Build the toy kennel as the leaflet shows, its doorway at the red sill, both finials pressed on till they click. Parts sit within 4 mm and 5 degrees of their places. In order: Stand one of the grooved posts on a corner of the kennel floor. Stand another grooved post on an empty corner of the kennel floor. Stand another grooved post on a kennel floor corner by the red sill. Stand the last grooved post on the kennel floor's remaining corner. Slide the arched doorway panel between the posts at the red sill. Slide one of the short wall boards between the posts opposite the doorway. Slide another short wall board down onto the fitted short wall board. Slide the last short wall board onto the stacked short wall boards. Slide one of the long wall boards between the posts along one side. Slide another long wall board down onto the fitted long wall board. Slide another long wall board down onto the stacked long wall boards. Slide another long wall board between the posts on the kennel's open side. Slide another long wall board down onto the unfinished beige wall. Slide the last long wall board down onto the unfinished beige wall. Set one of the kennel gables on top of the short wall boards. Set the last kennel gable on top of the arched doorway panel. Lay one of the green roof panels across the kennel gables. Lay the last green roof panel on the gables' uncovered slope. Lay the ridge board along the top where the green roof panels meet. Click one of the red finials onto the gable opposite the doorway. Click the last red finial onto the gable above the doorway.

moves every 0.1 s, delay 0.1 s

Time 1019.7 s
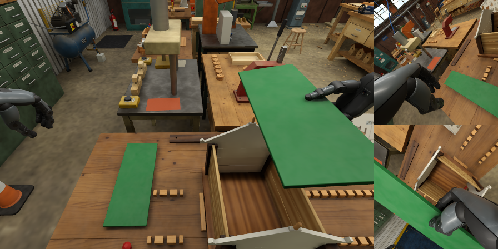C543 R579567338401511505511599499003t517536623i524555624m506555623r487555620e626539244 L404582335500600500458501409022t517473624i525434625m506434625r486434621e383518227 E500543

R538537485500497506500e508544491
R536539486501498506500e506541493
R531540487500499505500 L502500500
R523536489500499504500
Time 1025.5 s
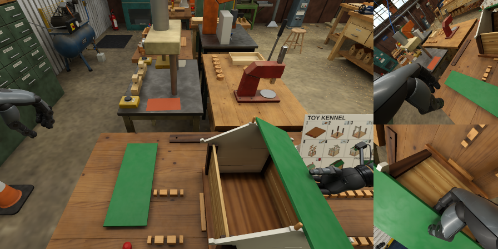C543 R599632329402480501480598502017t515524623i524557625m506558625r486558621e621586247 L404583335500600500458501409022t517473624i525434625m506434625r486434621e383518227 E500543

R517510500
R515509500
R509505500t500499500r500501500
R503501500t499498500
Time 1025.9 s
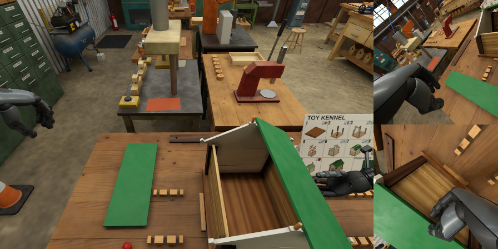C543 R606636329402480501480598502017t515524623i524557625m506558625r487557621e619587252 L404583335500600501458501409022t517473624i525434625m506434625r486434621e383518227 E500543

hold
Rt499498500
hold
R499500500
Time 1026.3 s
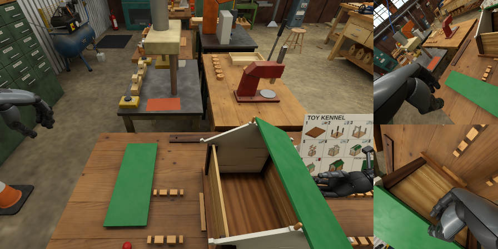C543 R606636329402480501480598502019t514522623i524557625m506558625r486558621e619587252 L404583335500600501458501409022t517473624i525434625m506434625r486434621e383518227 E500543

R503494501
R509483501
R511474501503497498500
R508471501508493495500
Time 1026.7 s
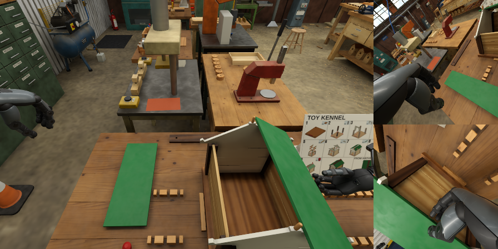C543 R609630329402481499481598504019t514521623i524557625m506558625r486558621e620584252 L404583335500600500458501409022t517473624i525434625m506434625r486434621e383518227 E500543

R504472502511491493500
R501474502512490492500e507483499 L499500500
R499477502513490491500
R498477502513489491500
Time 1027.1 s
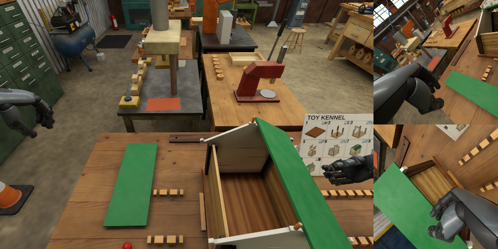C543 R610619329402494483491598519019t514521623i524557625m506558625r486558621e623577251 L404582335500600500458501409022t517473624i525434625m506434625r486434621e383518227 E500543

R498477502513489492500
R498477502513490492500
R499477502513490492500
R498477501513490492500
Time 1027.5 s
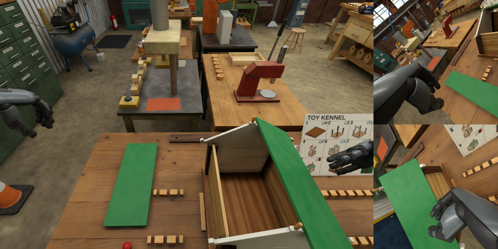C543 R610609330406511468499593537019t514521623i524557625m506558625r486558621e625572251 L404582335500600500458501409022t517473624i525434625m506434625r486434621e383518227 E500543

R498476502513490492500 L501500500
R498477501512489491500
R498477502512489492500 L500500500
R497477502513490492500
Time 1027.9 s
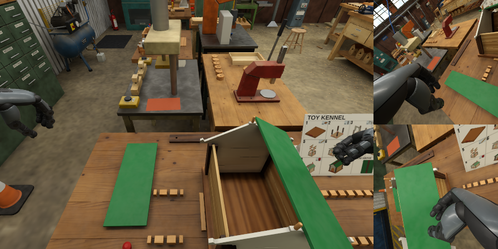C543 R609600330415530457502584554019t514521623i524557625m506558625r486558621e626567250 L404582335500600501458501409022t517473624i525434625m506434625r486434621e383518227 E500543

R497477501513490492500
R497476500513489492500
R497477500513489492500
R497477501513490492500
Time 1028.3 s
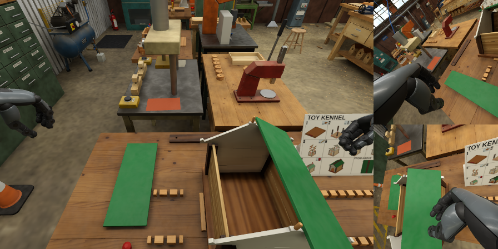C543 R608590331427549452502571570019t514521623i524557625m506558625r486558621e627562248 L404582335500600500458501409022t517473624i525434625m506434625r486434621e383518227 E500543

R497477501513490492500
R497477501513490491500e501488495
R497477500512490491500e501487495 Le500499500
R497477499512489492500
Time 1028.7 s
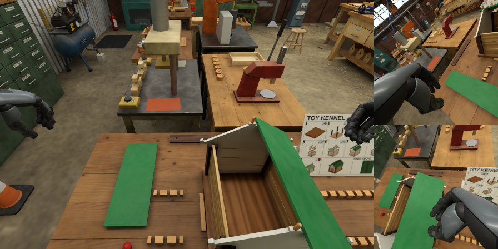C543 R608582331442567454499556583019t514521623i524557625m506558625r486558621e627558246 L404583335500600500458501409022t517473624i525434625m506434625r486434621e383518227 E500543

R497478500513489492500
R497477500513490492500
R495481501512490492500
R490486503513489492500
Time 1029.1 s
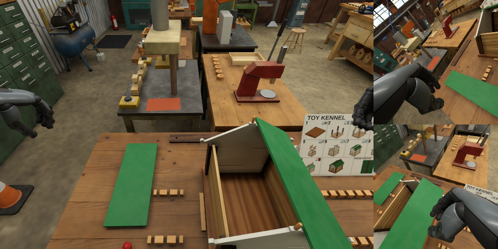C543 R607573331458581460491540591019t514521623i524557625m506558625r486558621e628556245 L404583335500600501458501409022t517473624i525434625m506434625r486434621e383518227 E500543

R485492505513489492500
R481497507513490492500
R481500508513490492500
R483505507512489492500
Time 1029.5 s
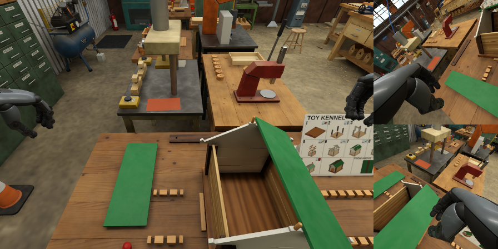C543 R600571335475593472480524595019t514521623i524557625m506558625r486558621e628558244 L404583335500600500458501409022t517473624i525434625m506434625r486434621e383518227 E500543

R487510504512489491500
R491516502513490492500
R493519501513490492500
R494520500513490492500
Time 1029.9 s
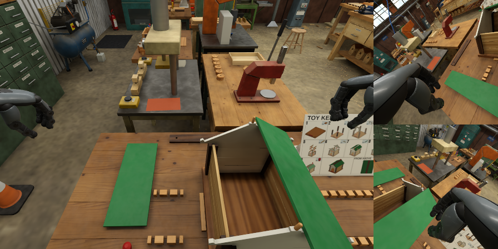C543 R596577337491599487467509594019t514521623i524557625m506558625r486558621e627565241 L404583335500600500458500409022t517473624i525434625m506434625r486434621e383518227 E500543

R494517500511491493500
R495513500508493495500
R497508501505496497500
hold
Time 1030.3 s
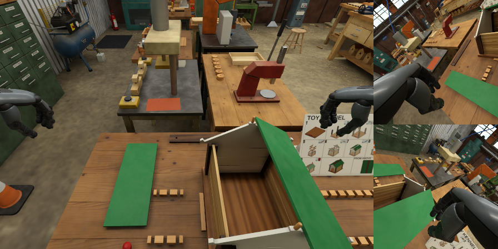C543 R595583337500600499458501591019t514521623i524557625m506558625r486558621e626571238 L404583335500600500458501409022t517473624i525434625m506434625r486434621e383518227 E500543

hold
R500500500500500500500
hold
B502500505
B506500519
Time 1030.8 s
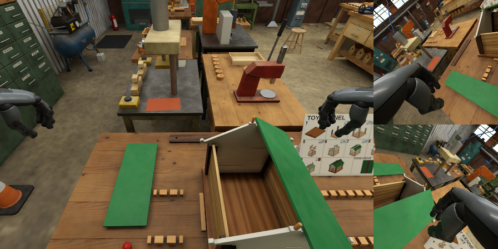C543 R594583338500600500457500591019t514521623i524557625m506558625r486558621e626571238 L404583335500600501458501409022t517473624i525434625m506434625r486434621e383518227 E500543

B513500537
R498500503 L498501502 B518501554
L497502503 B521501562
B522501562
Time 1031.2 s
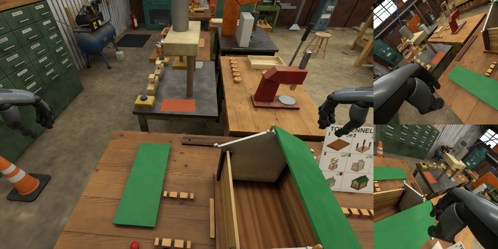C543 R594583338500600500457500591019t514521623i524557625m506558625r486558621e626571238 L403582335500600501458500409022t517473624i525434625m506434625r486434621e382517227 E500543

B519501553
B514501540
B507500521
R502499495
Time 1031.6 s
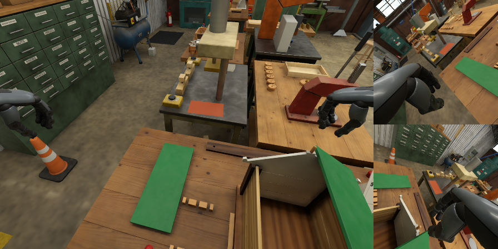C543 R594583337500600499458501591019t514521623i524557625m506558625r486558621e627571237 L404583335501600500458500409022t517473624i525434625m506434625r486434621e383517226 E500543

R503500496 L503498498
hold
hold
R499500502
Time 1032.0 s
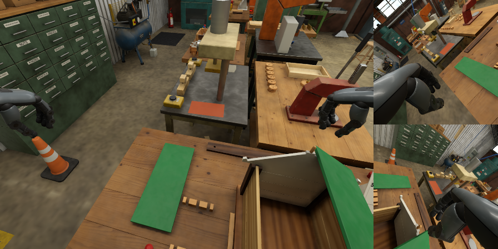C543 R594583338500600500458500591019t514521623i524557625m506558625r486558621e626571238 L404582335500600501458501409022t517473624i525434625m506434625r486434621e382518227 E500543

hold
hold
hold
hold
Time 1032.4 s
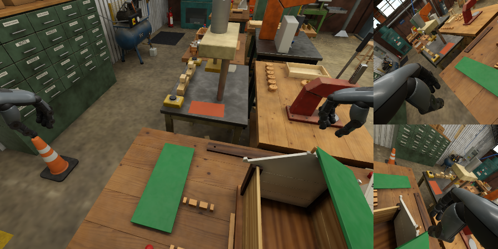C543 R594583337500600500458500591019t514521623i524557625m506558625r486558621e627571237 L404583335500600500458501409022t517473624i525434625m506434625r486434621e383518227 E500543

R499499502t501502501i500502500m500502500r500502500 L501501500
R492496511500501500500t503506501i501509500m500508500r499508500 L504507504498496499500t500502500i500498500m500498500r500498500
R484491521500503500500m500508500 L507514507495492498500
R475486531500504500500t502504500 L510521510493489497500m500498500
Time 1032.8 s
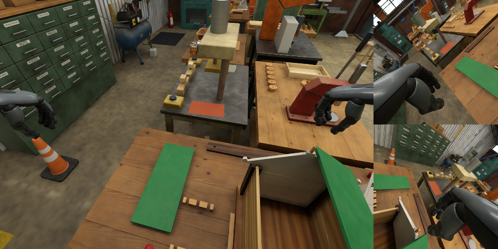C543 R591581342500600500459500591021t516526624i525563625m506564624r486565621e627567242 L406585337502600497463498407025t517474624i525433625m506433625r486433621e381519230 E500543

R470484538500505500500e499467536 L513526512492486496500
R469483540501506500500e493483545 L515528513491485495500
R467482539501506500500e486506553 L515527513491485495500
R460485535501506501500e481510555 L515527513491485496500
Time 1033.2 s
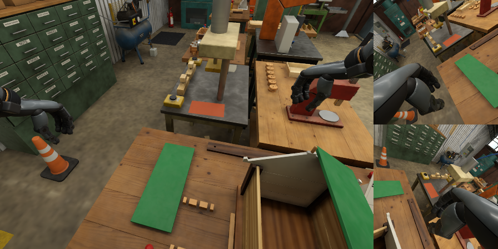C543 R578574358500600499467501594022t516527624i525566625m506566625r486566621e624560261 L412597341510598485483487402026t517475624i525432625m506432625r486432621e377527240 E500543

R453489529501506501500e477507552 L516528512491485496500
R449493521501506500500 L516528512491484495500
R445495514501506500500 L515528512491484495500
R444498510500506500500 L515529511491485496500
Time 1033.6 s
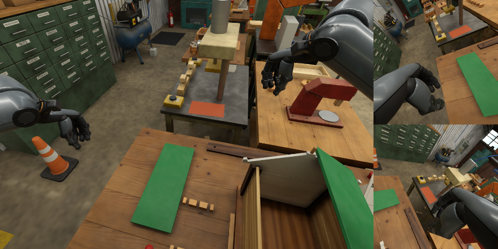C543 R556571368500600499475501597022t516527624i525566625m506566625r486566621e614562281 L419609346522594475504473404026t517475624i525432625m506432625r486432621e374542252 E500543

R445499508500506500500 L515527511492485496500
R445501508501506500500 L516528512491484496500
R445502507501505500500 L516529512491484495500
R447507506500506500500 L515528512491485495500
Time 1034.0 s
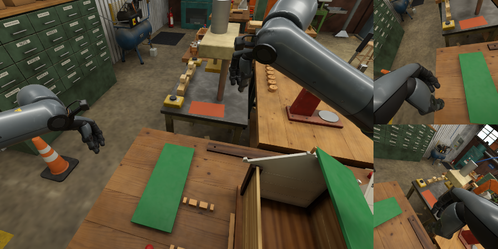C543 R532571371501600500484500599022t516527624i525566625m506566625r486566621e600563296 L426621351534588468524459412026t517475624i525432625m506432625r486432621e376555263 E500543

R450516503500506500500 L515528511491485496500
R459530498501506501500 L515528511491484496500
R471542493501507501500 L516528511491484496500
R482550489500506500500e494521498 L517528511491485496500e513518520
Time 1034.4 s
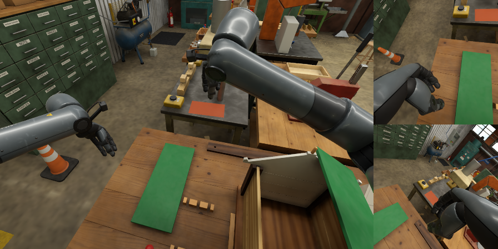C543 R515583371500600500494500600022t516527624i525566625m506566625r486566621e590568302 L434633356548581466540445426026t517475624i525432625m506432625r486432621e381565272 E500543

R488552488500506500500e498522495 L517528511491485496500
R490553488500506501500e498525493 L516528511491484496500
R488553487500506501500e496525493 L516529510491484496500
R487554487500505500500e494524493 L514529510492485496500
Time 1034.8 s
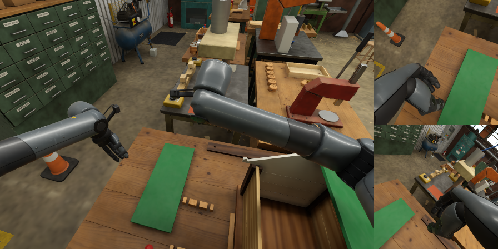C543 R509605366500600500503500600022t516527624i525566625m506566625r486566621e587578299 L441645361561572467551433446026t517475624i525432625m506432625r486432621e388573280 E500543

R487553488500505500500e492524493 L514528510491485495500
R488553488500505500500e491523493 L515528511491484495500
R489553488500506500500e489523493 L516529511491484496500
R490553488500506500500e488523492 L516529510492485496500
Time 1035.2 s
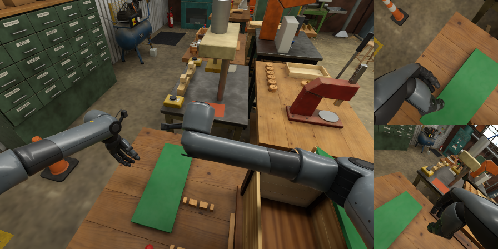C543 R504629361500600500511500599022t516527624i525566625m506566625r486566621e584588297 L448657366573563473555423468026t517475624i525432625m506432625r486432621e397581287 E500543

R489554488500506500500e486523492 L514530509492486497500
R488554488501506500500e484522492 L510533506494489498500
R488552488501505500500e483521491 L506534504496493498500
R489551488500505500500e483520491 L502531502
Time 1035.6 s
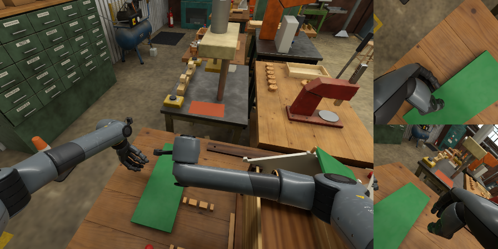C543 R499652355501600501519499598022t516527624i525566625m506566625r486566621e577597293 L453671369579558480556418485026t517475624i525432625m506432625r486432621e408588292 E500543

R490550489500505500500e482519491 L501526501
R492545492500504500500e484515492 L500516500
R495539495
R498533498
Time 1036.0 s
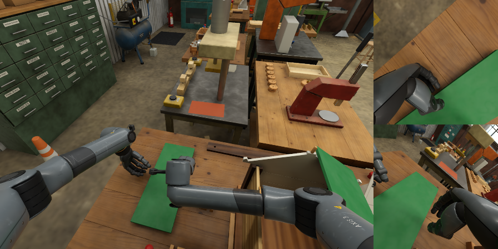C543 R495671352501600500524500597022t516527624i525566625m506566625r486566621e570604290 L453678369579557480555418486026t517475624i525432625m506432625r486432621e413591293 E500543

R500527499
R500515499 L500500499
R500505500
hold
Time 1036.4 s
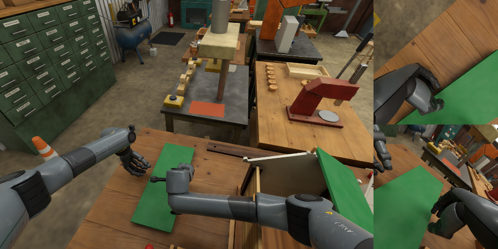C543 R495679352501600500524499597022t516527624i525566625m506566625r486566621e567606288 L453678369579558480556418485026t517475624i525432625m506432625r486432621e413591293 E500543

R501500500
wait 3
L501499501
hold
hold
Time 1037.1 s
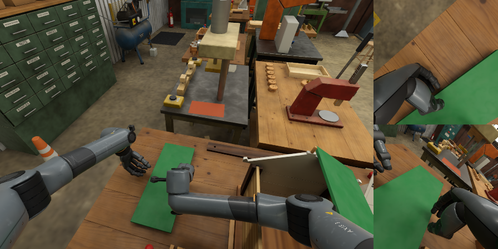C543 R495679352501600500524499597022t516527624i525566625m506566625r486566621e568606288 L453678370579558480556418485026t517475624i525432625m506432625r486432621e413591293 E500543

hold
R500500500e501494505
Re502484515
Re501477521
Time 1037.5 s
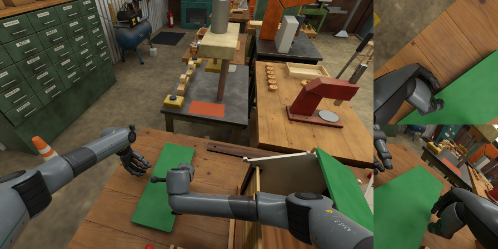C543 R495679352501600500524499597022t516527624i525566625m506566625r486566621e568603291 L453678370579558480556418485026t517475624i525432625m506432625r486432621e414591293 E500543

R500500500e499474522
Re497473522
Re495472521
Re494477516
